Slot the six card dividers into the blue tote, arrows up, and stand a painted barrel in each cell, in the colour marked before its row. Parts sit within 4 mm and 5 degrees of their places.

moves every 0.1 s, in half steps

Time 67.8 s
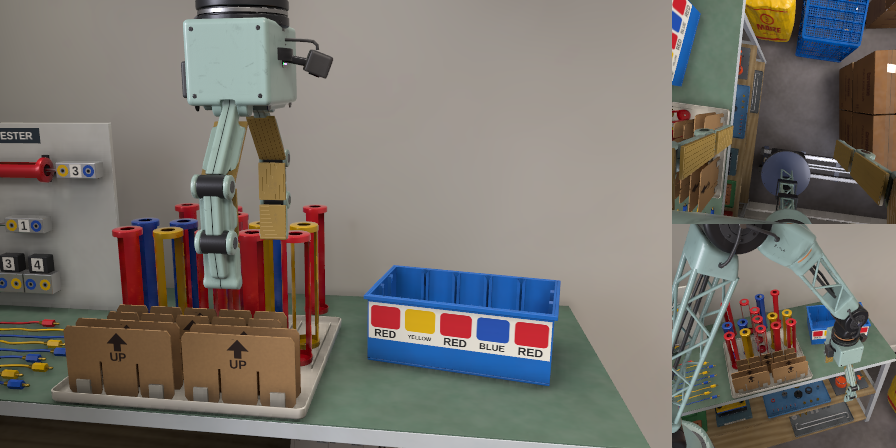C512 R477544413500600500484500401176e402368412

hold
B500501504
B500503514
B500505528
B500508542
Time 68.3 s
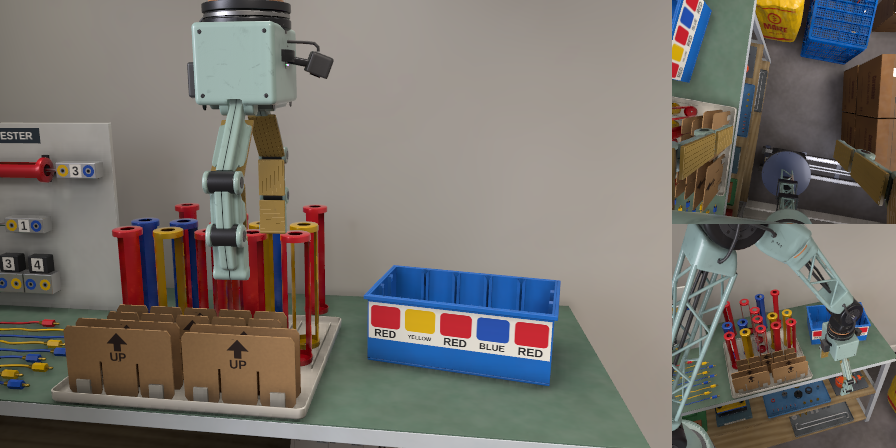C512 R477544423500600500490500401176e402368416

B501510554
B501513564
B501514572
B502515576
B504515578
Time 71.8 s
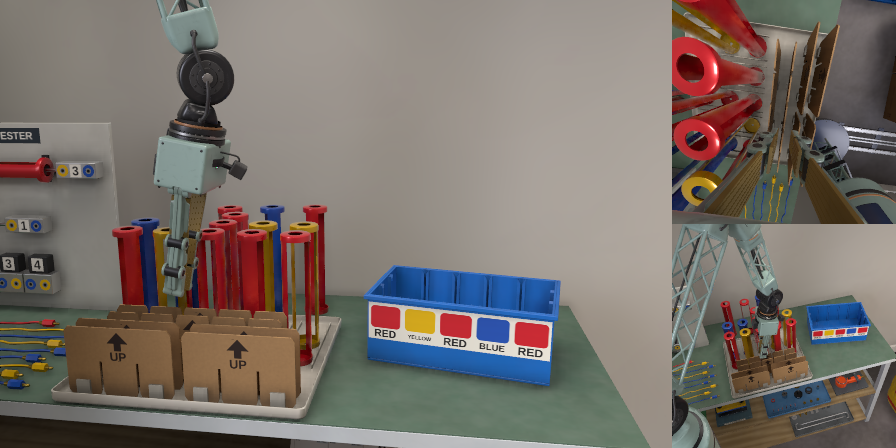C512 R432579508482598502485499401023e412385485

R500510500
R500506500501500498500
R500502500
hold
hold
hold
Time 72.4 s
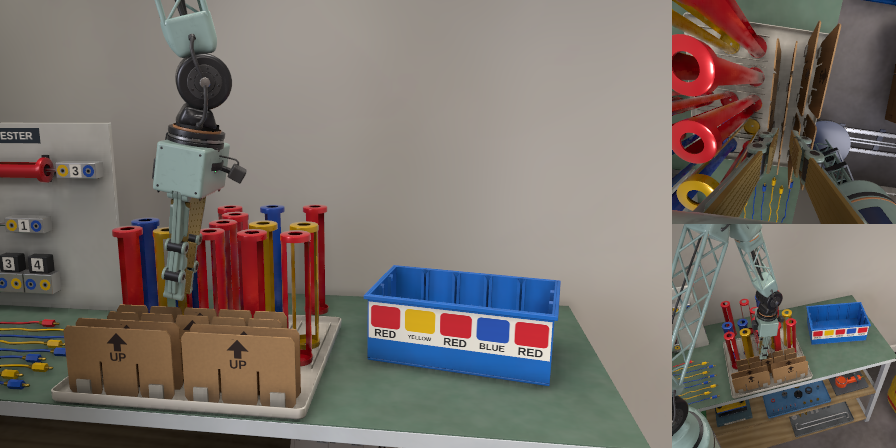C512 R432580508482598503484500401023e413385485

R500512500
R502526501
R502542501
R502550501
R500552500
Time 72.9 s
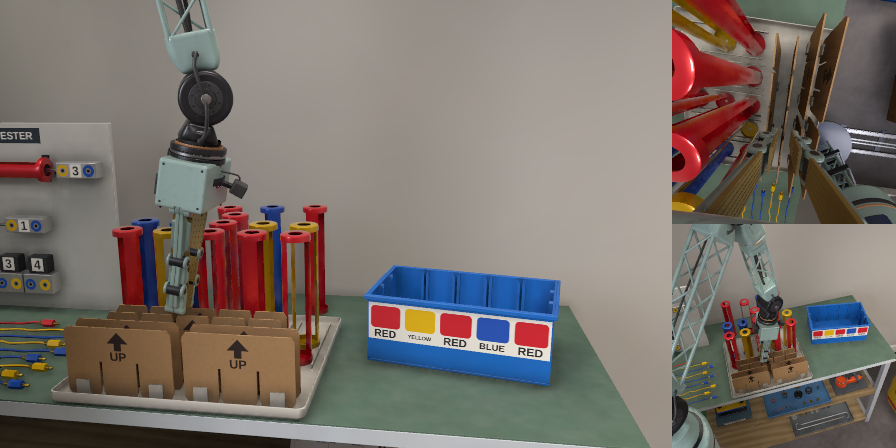C512 R433587508482598502485500401024e418391489

R503548500
R500536500
R500524500
R500512500
hold
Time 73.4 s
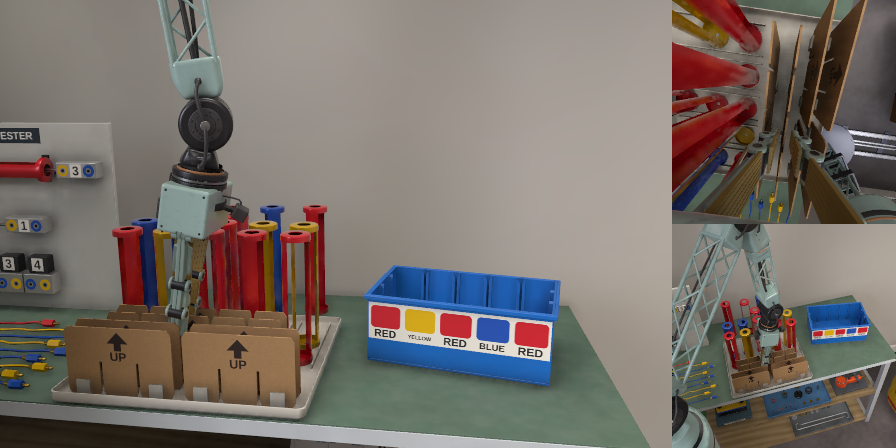C512 R433596508482598503485500401023e424398492

hold
R500498500500500500476
hold
R500500500
hold
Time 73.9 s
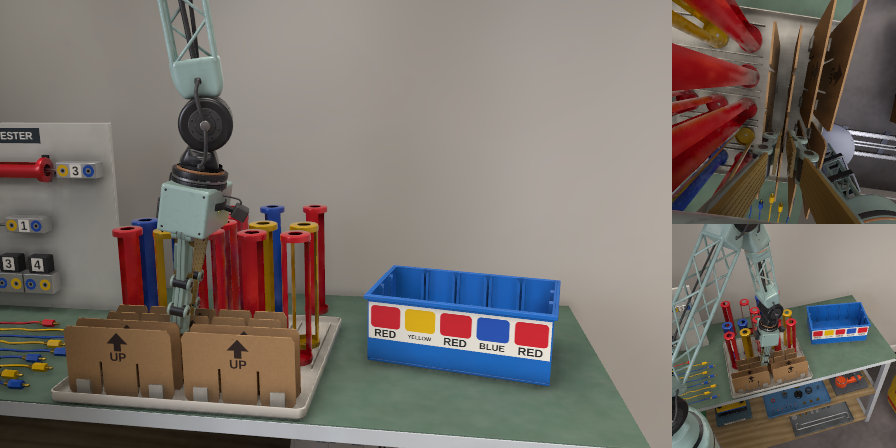C512 R433596508482598503485500401004e424398492

hold
hold
R500498500
R500486500
R500470500
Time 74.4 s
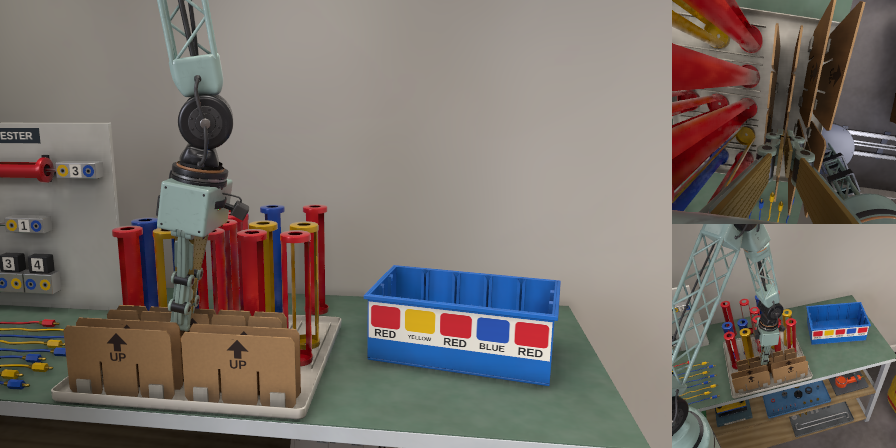C512 R433594508482598503485500401002e423397492

R500442500
R500418500
R507398498
R517394498
R536402495
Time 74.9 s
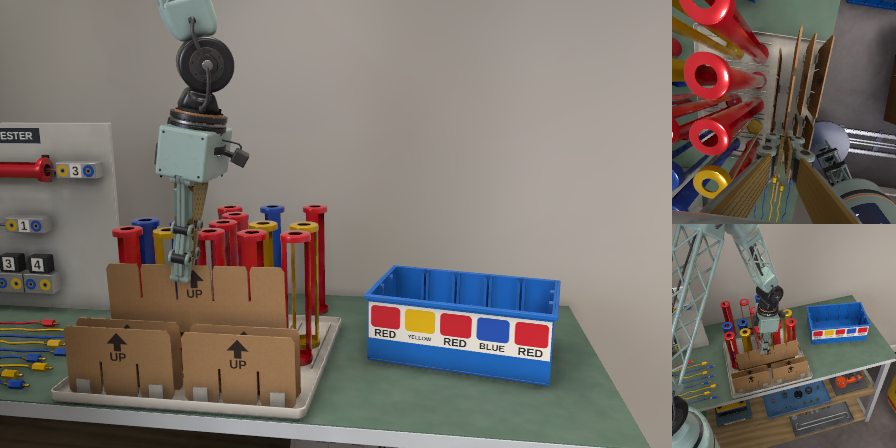C512 R435571508483599503484500401002e409381482

R555414491
R580436488499502502500
R597454486
R606476483
R609492483
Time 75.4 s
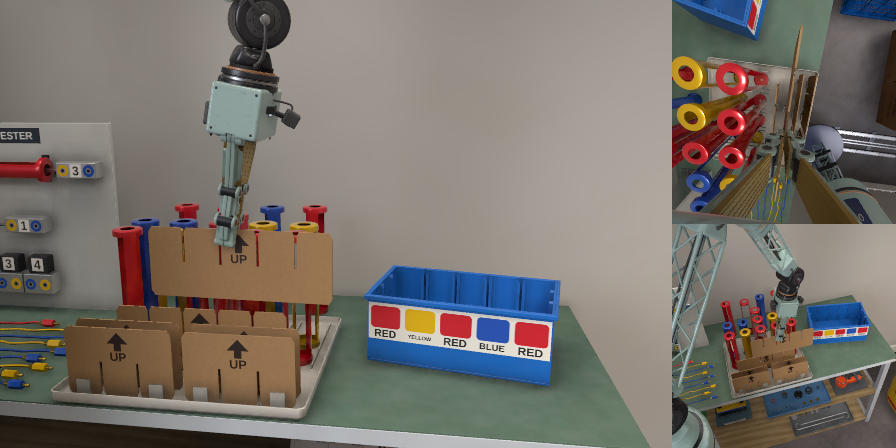C512 R454558505481598503484500401002e409378473

R611500484
R611502484
R612502485499502494500
R613504491
R614504497499502494500
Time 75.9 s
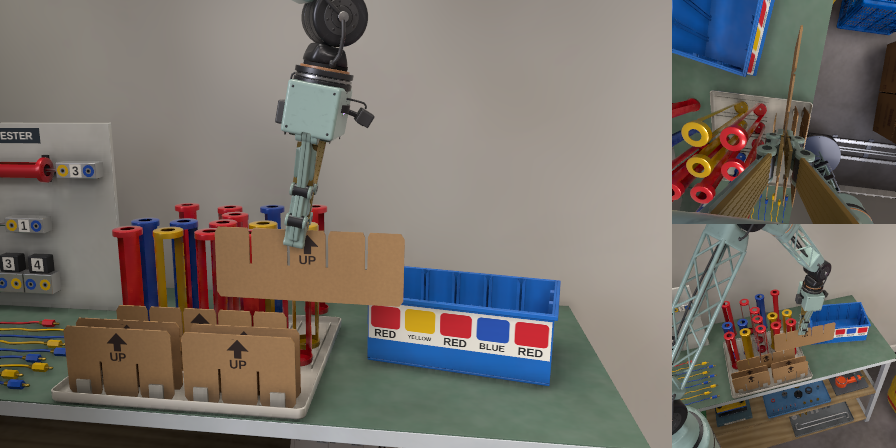C512 R483557501481598503483500401002e424388470

R613504504501504496500
R611504513501506496500
R610504521499506494500
R610504531499506494500
R608504537500506493500
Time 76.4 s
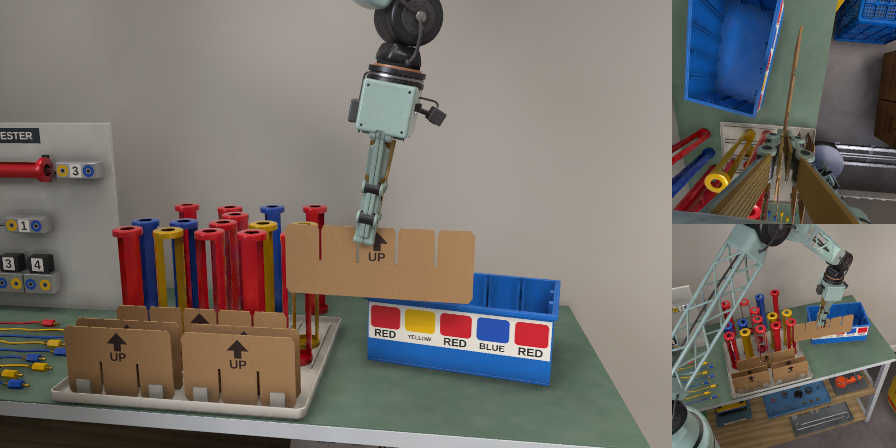C512 R514557506482598503478499402002e438402472

R604506545500508493500
R598504553500508493500
R596506562500510493500
R594504565500510493500
R587506564502510494500
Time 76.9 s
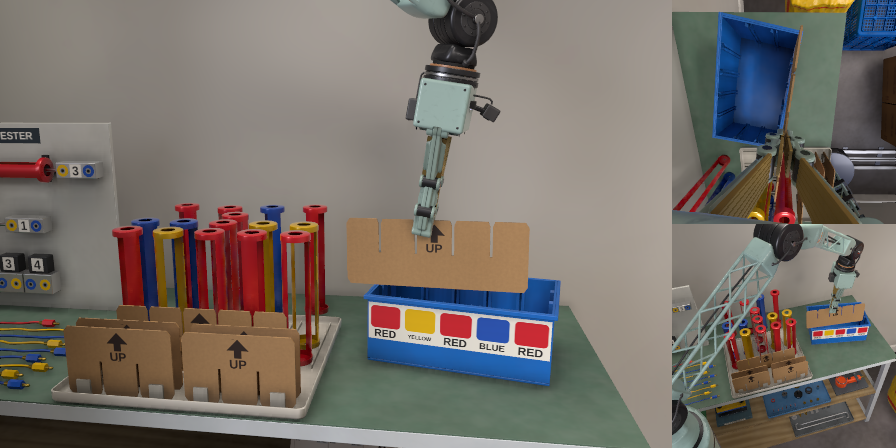C512 R537557518484599503471498404002e451422479

R578506563503508492500
R564506554503508492500
R548504542502506494500
R530508526501504496500
R516512512
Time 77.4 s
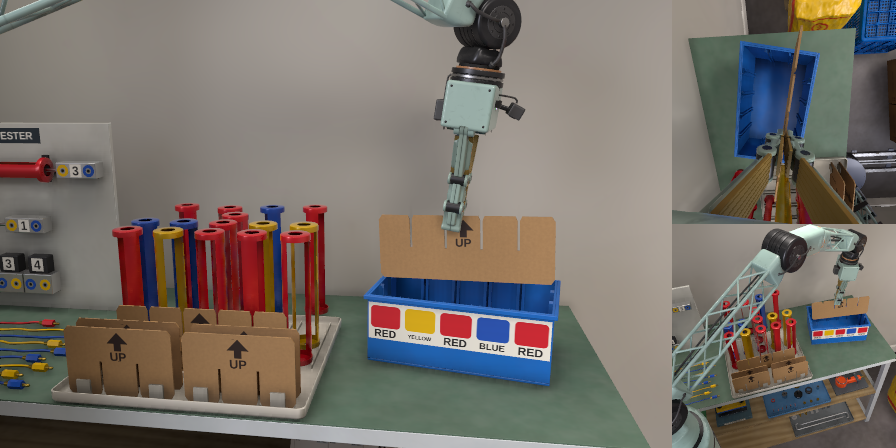C512 R552558530487599503466499406002e458438485

R506510505
R503506502
hold
hold
hold
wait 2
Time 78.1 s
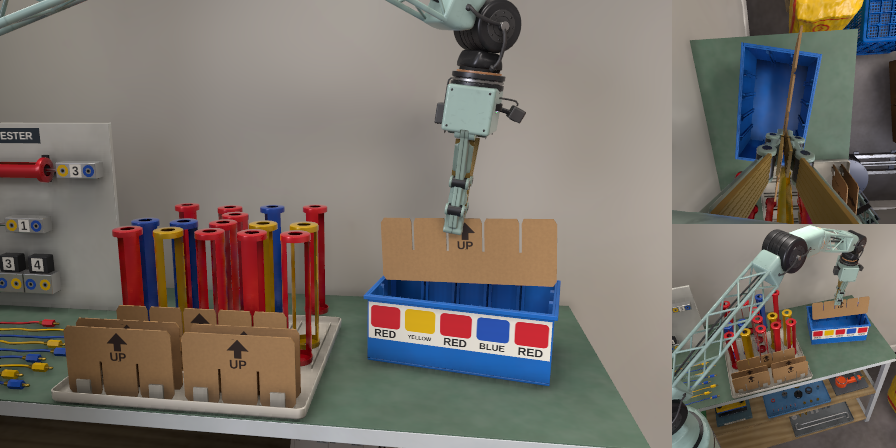C512 R553559531488599504465500406002e458439486

R499512502
R496522502
R496532502
R499528502
R496522502
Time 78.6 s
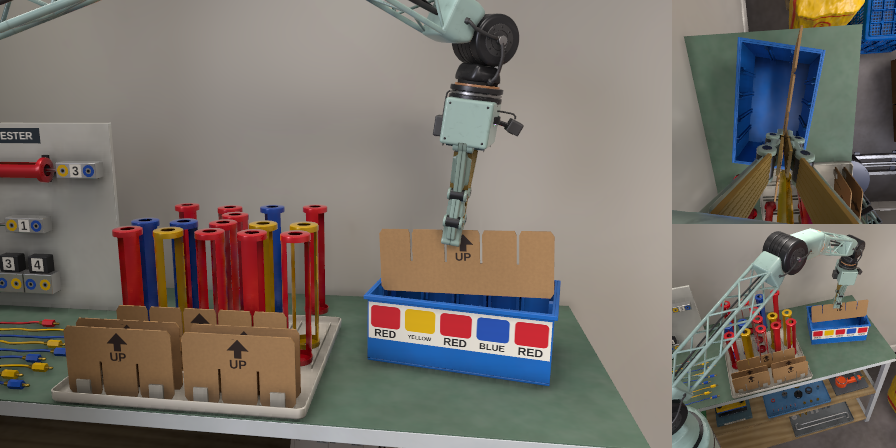C512 R552565531488599504465499406002e459441486

R490516503
R490516503
R499520502502500501500
R503530500504500505500
R507542498504500508500
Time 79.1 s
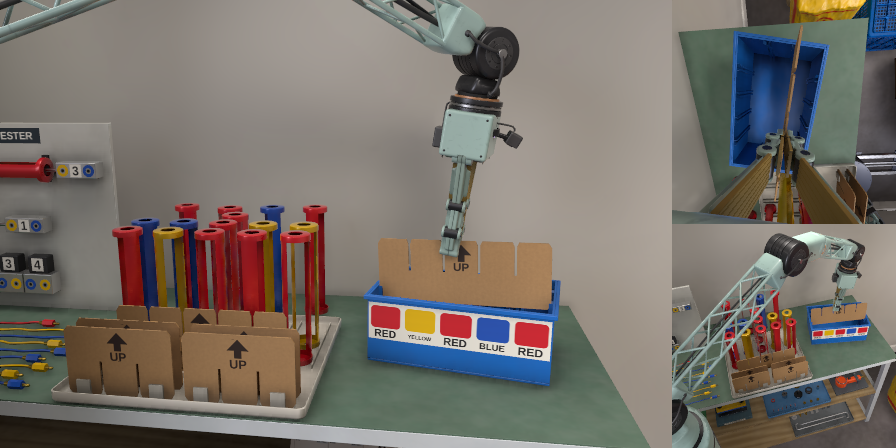C512 R552571531486599505465500406002e460443486

R507560498502500507500
R507572498502500504500
R503578500502500501500
R500572500
R500562500
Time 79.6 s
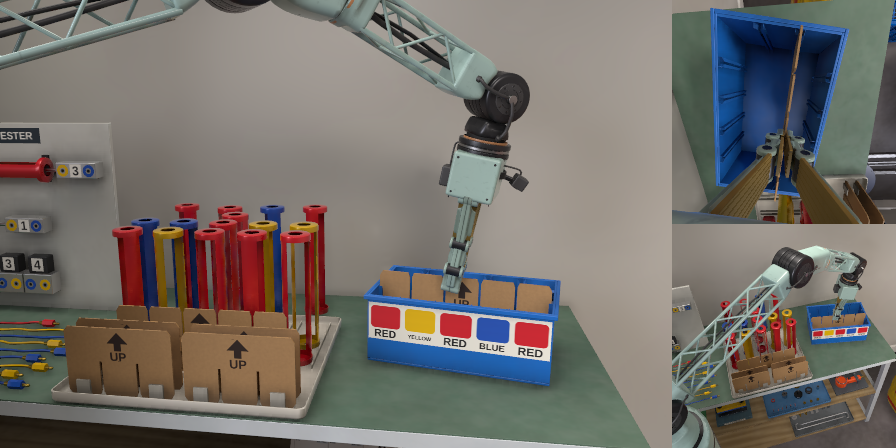C512 R553589531482598506466500406002e466458487

R498546499
R500530500
R500522500498500499517
R500512500
R500504500500500500500
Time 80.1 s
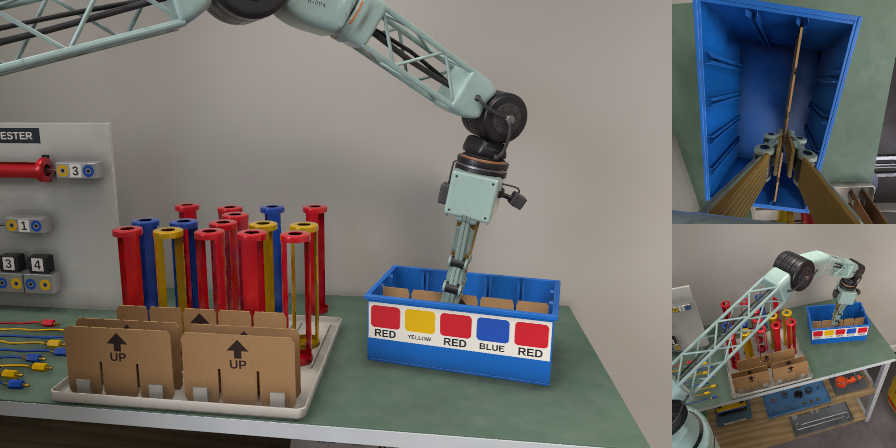C512 R552595531483598506465500406014e467462487

hold
hold
hold
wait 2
R500486500
R500468500
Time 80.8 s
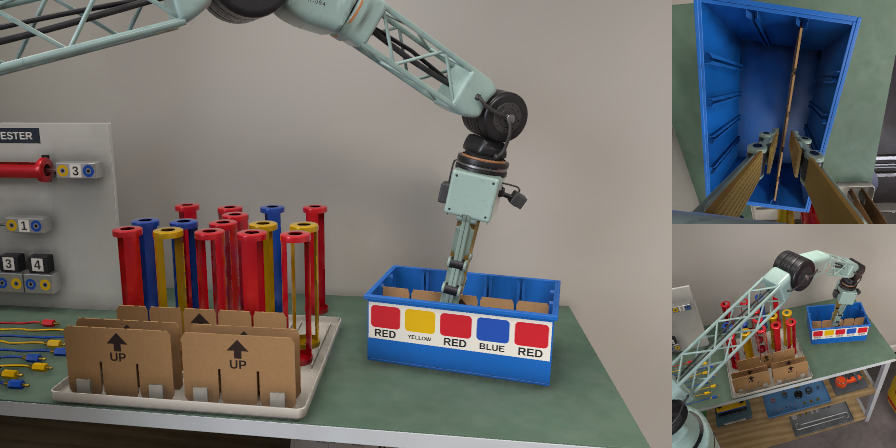C512 R552595531483598506465500406023e467461487

R500438500
R496414499
R486398495
R470398490500498500500
R451412482498498499500
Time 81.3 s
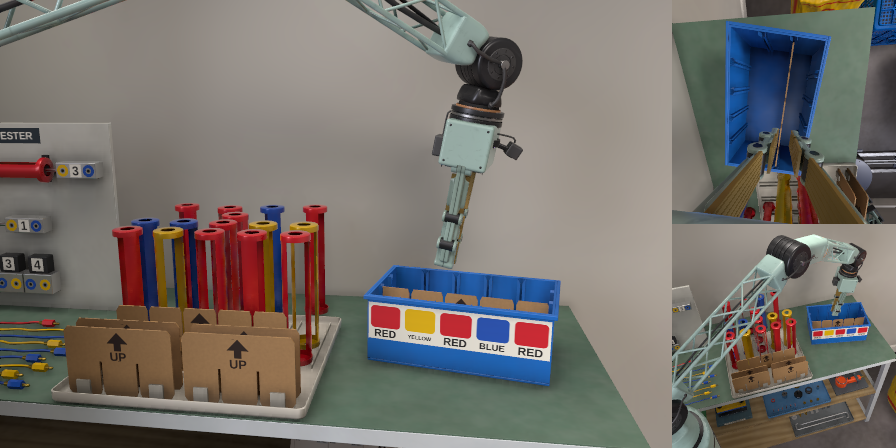C512 R548571529484599507466501406023e461445485

R434428477498496499500
R416450471498496499500
R404468467497496500500
R396474465496496499500
R394476467496494499500
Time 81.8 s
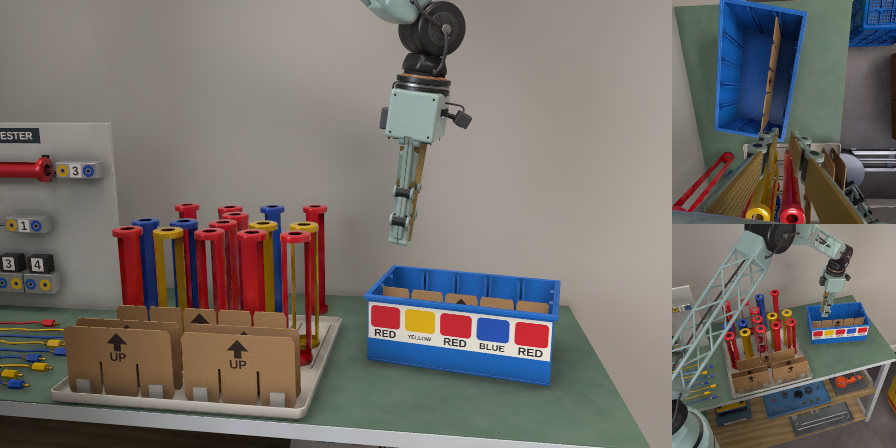C512 R525560522489599505469502405023e445415480

R394478471496494499500
R394480474497494500500
R392480480497494500500
R391480481497494500500
R391478484497494500500
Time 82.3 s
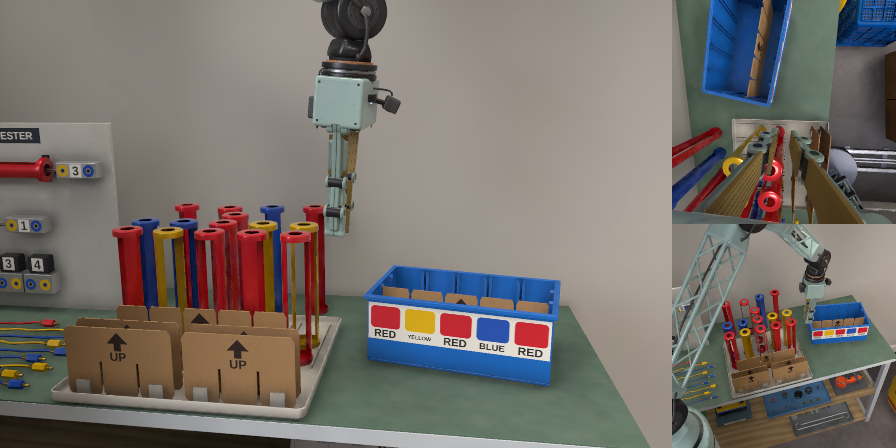C512 R497555516493600504474502403023e426392477

R391478487497494500500
R390480491497496500500
R390480496496496499500
R391480497496494499500
R390478501497494500500
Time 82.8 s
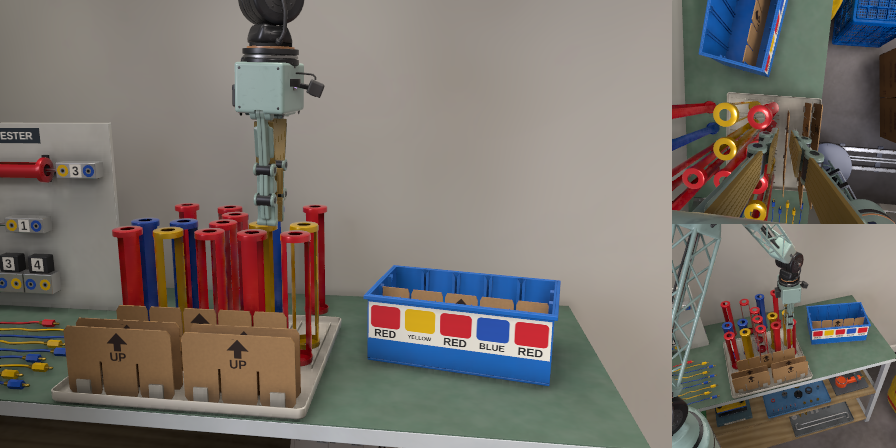C512 R469549514497600502478502402023e406377475

R392480506496494502500
R393482508496496502500
R392486513497496500500
R395490512499496502500
R407508512499494502500
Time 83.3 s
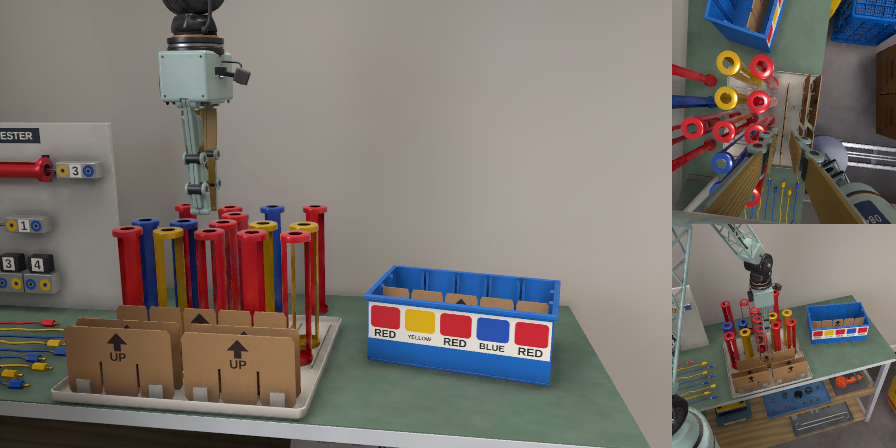C512 R441545516500600501482501402023e386366475

R425534513499496502500
R443566512499498502500
R460586507500498503500
R478600503
R489602501
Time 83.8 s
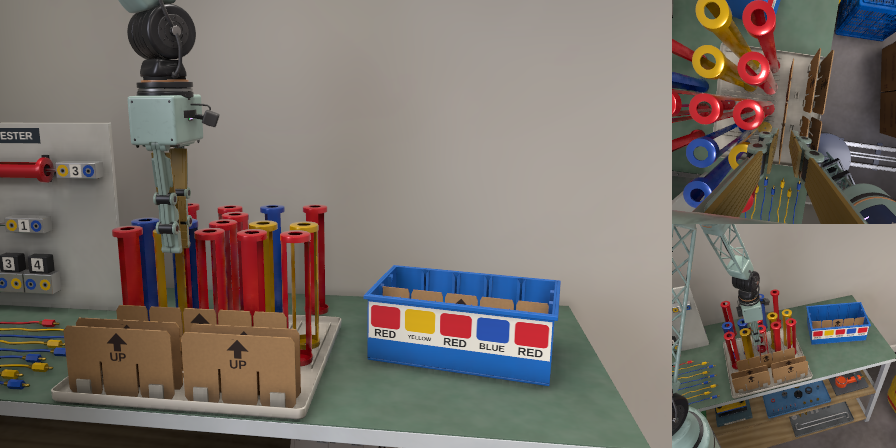C512 R429565518500600500484500401023e389371486

R496590502
R500572500
R498546499
R500526500501500498500
R500510500
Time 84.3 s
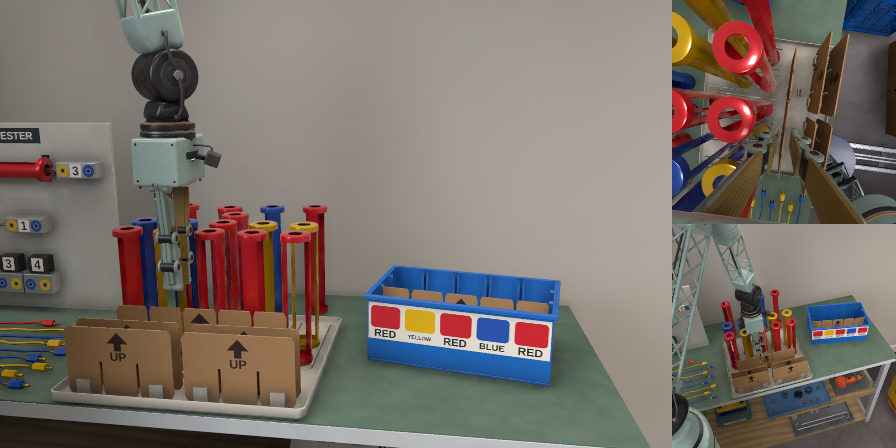C512 R429579518500600500484500401023e401382495

R500504500
hold
hold
hold
R500512500
R500526500
